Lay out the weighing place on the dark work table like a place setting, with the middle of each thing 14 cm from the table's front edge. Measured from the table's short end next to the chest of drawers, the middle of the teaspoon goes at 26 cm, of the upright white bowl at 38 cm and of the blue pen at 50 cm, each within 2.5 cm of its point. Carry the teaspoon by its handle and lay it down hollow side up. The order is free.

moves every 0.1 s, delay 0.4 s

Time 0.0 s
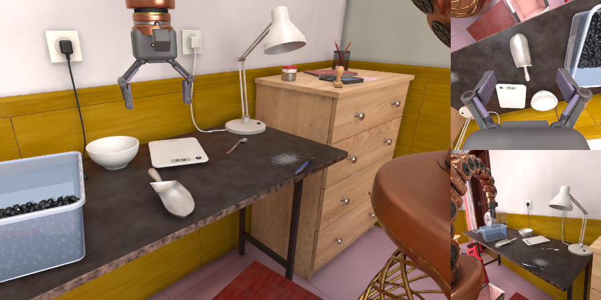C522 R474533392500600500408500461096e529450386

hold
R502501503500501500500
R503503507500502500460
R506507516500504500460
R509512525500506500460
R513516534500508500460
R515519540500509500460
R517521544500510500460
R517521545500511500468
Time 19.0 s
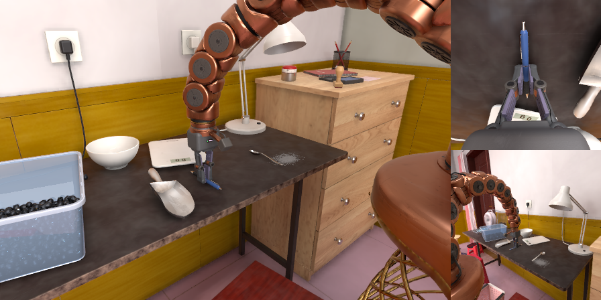C522 R490592436500600500424500434009e529485422

hold
hold
hold
hold
R500494500
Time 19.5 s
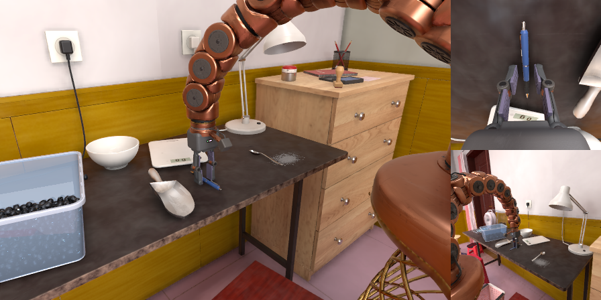C522 R490593436500600500424500434028e529485422

R499487501500500500508
R495477504501501502500
R488469509501502505500
R477466517503503508500e508485500
R466469524504505511500
R460476527504505512500
R456480531505505513500
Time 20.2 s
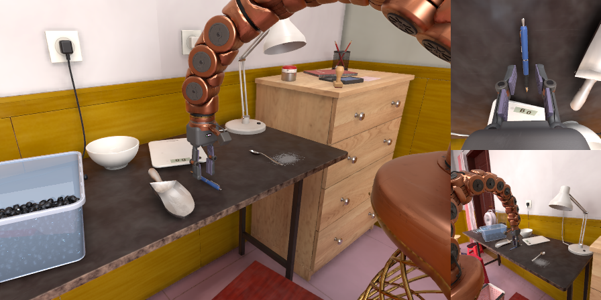C522 R489587437499600501424500435035e530482422

R455483530505505513500
R455484531505506513500
R455486532506506513500
R455488531506505513500
R461498528505504512500
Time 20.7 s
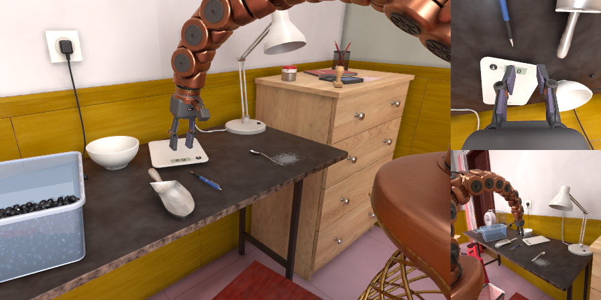C522 R474573447483598506421490440036e530478423

R468507523504504511500
R480512514503503508500e492524500
R491513506502502505500
R497508502
hold
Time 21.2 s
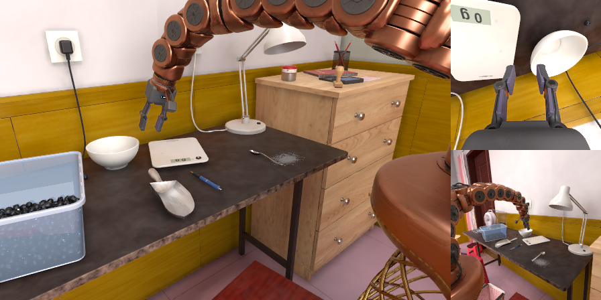C522 R448566464461590517419475447036e520489423

hold
hold
R498504501
R496508502
R493514504
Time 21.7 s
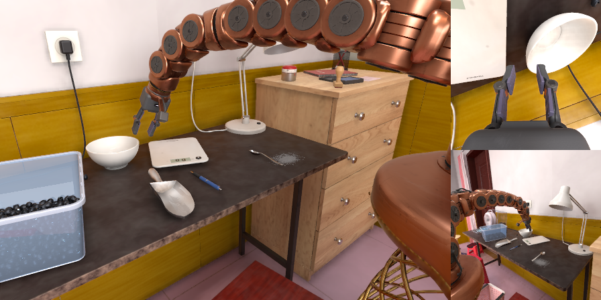C522 R442570468455587521419471449036e518497423

R490518504
R489521504
R490520504
R492516505
R494511502
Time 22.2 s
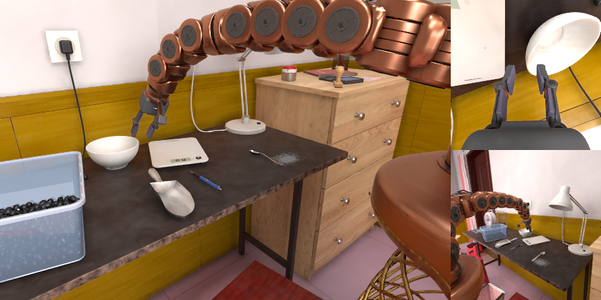C522 R440573469455587521419470449036e516501424

R497504501
hold
hold
R501500500500499500464
hold
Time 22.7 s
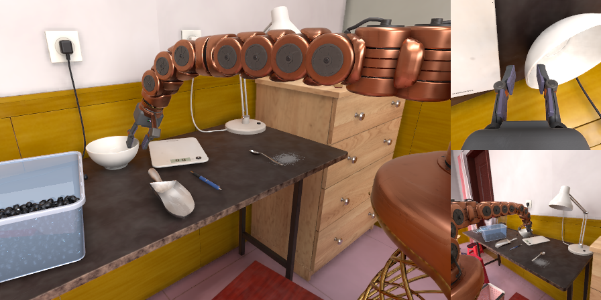C522 R435582471455587521419471449036e512514425

R500500501
hold
hold
hold
hold
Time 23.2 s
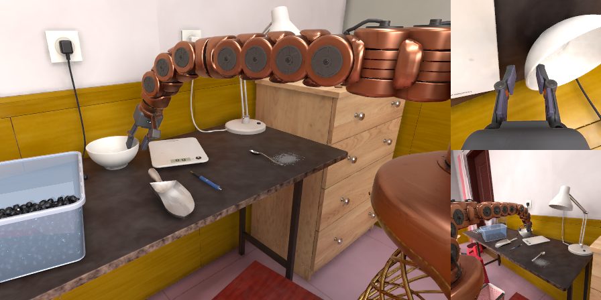C522 R435583471455587521420471448032e512514426

hold
hold
hold
R501493500500501500500
R501485500
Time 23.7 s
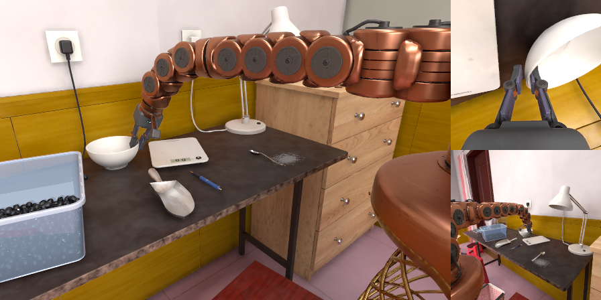C522 R435583471455587521420471448013e512514426

R500480500
R500482500
R500489500
hold
hold
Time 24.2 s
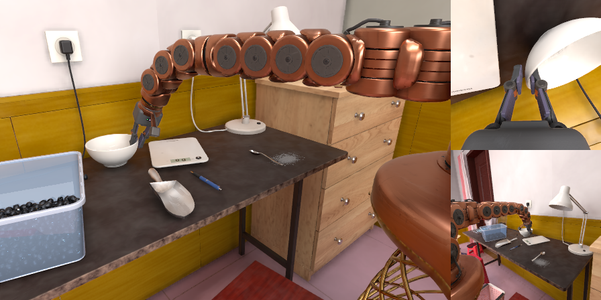C522 R435580471455587522419471449012e512513425

hold
R504495500e503492499
R509490499e505486496
R518483498e512476493
R525478498
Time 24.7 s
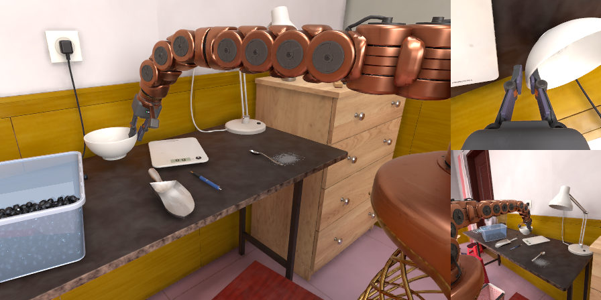C522 R435576471456587522419471449012e512510425

R532480497
R533484497
R535487496
R538491497
R539494496e538483503
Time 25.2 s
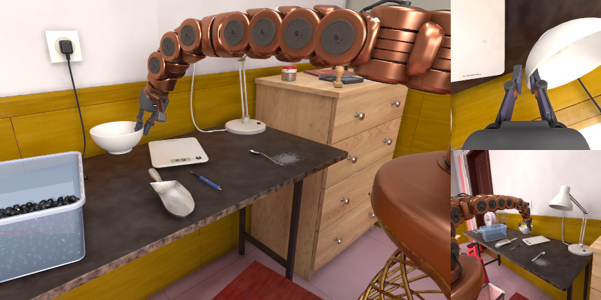C522 R442570471455587522419471449012e518500423

R534496497
R531499498e532493507
R530501498e535489517
R531500497e538486525
R533497498e540485530
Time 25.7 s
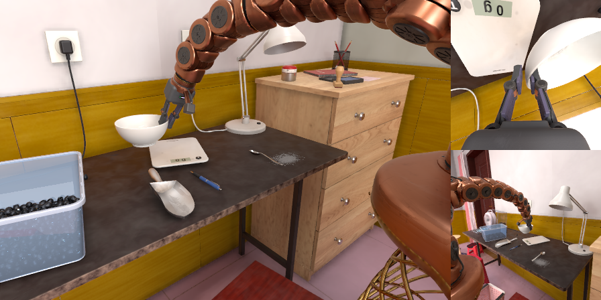C522 R461564469455587521420471448012e535485425

R536497498e543489527
R541498498e546492527
R546499498e549494524
R549499498e551496523
R549499498e550497518
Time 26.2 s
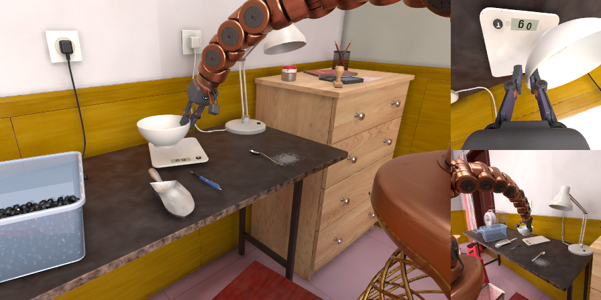C522 R478565468455587522419472448012e554480434

R546499498e546499514
R542500498e542499511
R540503499e532494509
R540509501499501500500e523487508
R539515500e518488506
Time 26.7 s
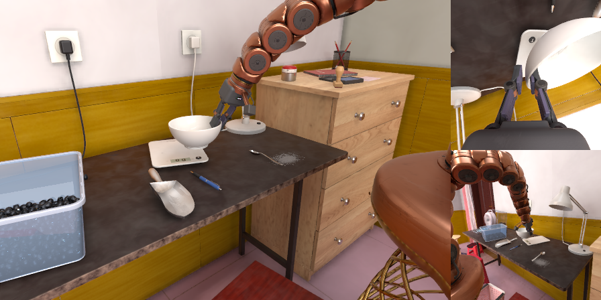C522 R501564466455586522420471448012e579477446

R534527498e515507509
R526535499e515523512
R515533500e507527512
R507524500e499518508
R503517500e496510505
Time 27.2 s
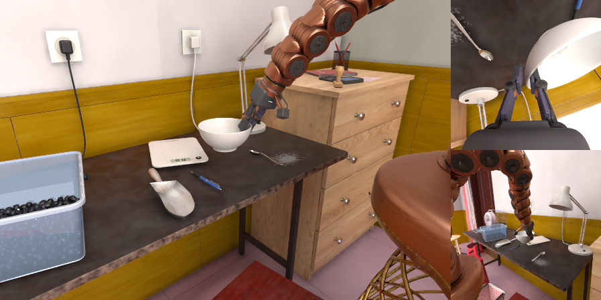C522 R521567465454586522420471448012e595473450

R502510500e497507504
R501504500
hold
hold
R500500500500500500524
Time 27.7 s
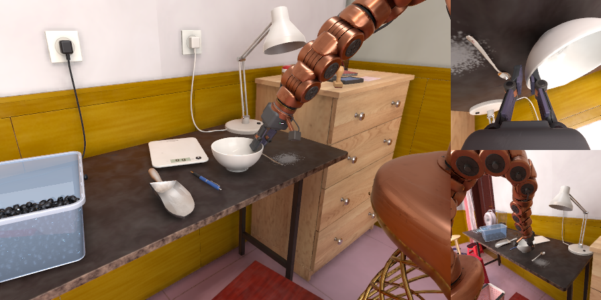C522 R528582464455587522419471449012e598483455

hold
hold
hold
hold
hold
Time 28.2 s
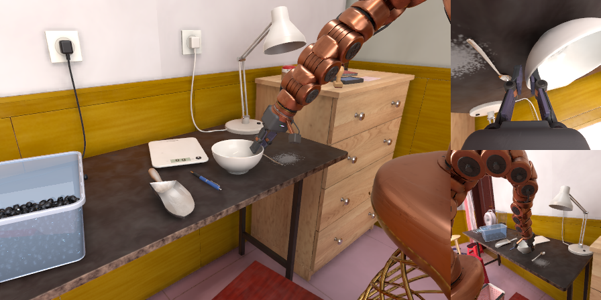C522 R528583464455587522419471449013e598484455

hold
hold
R502497499
R505492498
R509483496
R511476494
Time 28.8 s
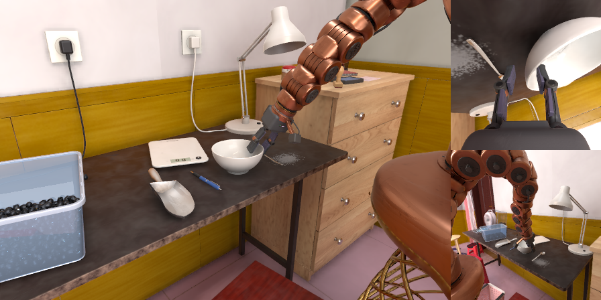C522 R528583464455587522419471449036e598484455

R514468492
R516464491e506454479
R514465490e500454476
R510472491
R506480494
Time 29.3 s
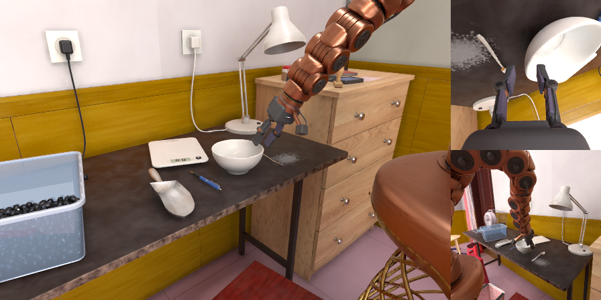C522 R532575462455586522419471449036e601478453

R504488497
hold
R500498500
hold
hold
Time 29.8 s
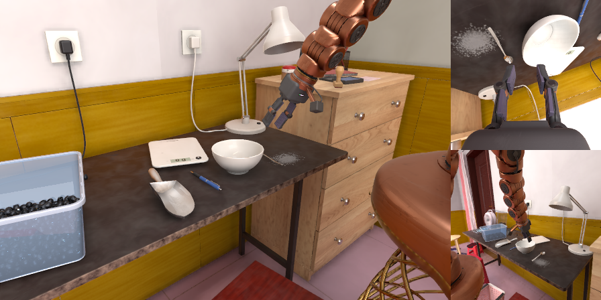C522 R538560458455586522419471449036e604458442

hold
hold
hold
hold
hold
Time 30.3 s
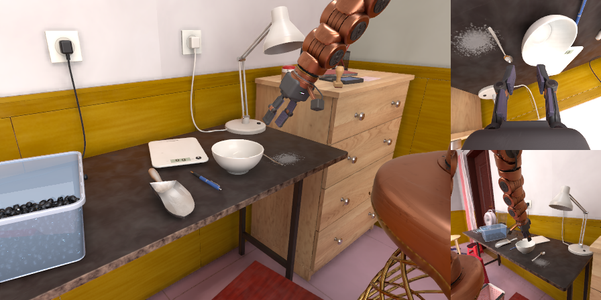C522 R538559457455587522419471449036e603456440

hold
hold
hold
hold
hold
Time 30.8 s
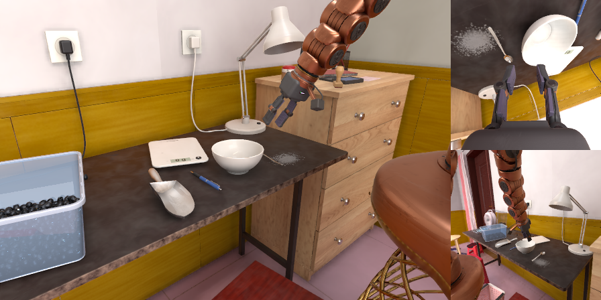C522 R538559457455587522419471449036e603456440

done
